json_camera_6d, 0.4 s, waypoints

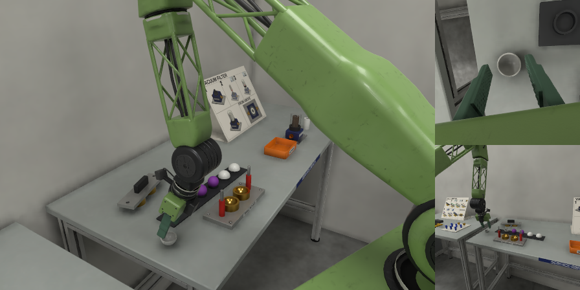R -132 219 879, -35 78 52, 40 -38 84, 53. Camera 611, 0 -91 -41
{"arm": {"position": [-0.132, 0.219, 0.879], "rotation": [-0.846, -0.503, 0.179, 0.400, -0.375, 0.836], "gripper": 0.053}}

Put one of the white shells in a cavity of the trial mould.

{"arm": {"position": [-0.137, 0.243, 0.892], "rotation": [-0.846, -0.502, 0.179, 0.400, -0.375, 0.836], "gripper": 0.053}}
